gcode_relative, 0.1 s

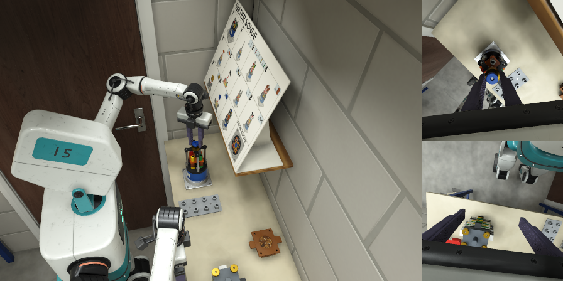R 295 -195 262, 0 0 -100, 0 100 0, 128. L 466 310 239, 0 0 -100, 81 -58 0, 33. Base. Camera 280 -642 1254, 18 67 -72, 97 -25 1

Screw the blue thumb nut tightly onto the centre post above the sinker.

T2 G91 G1 X0.0 Y0.0 Z0.0 A0.0 B0.0 C0.0 S0.0
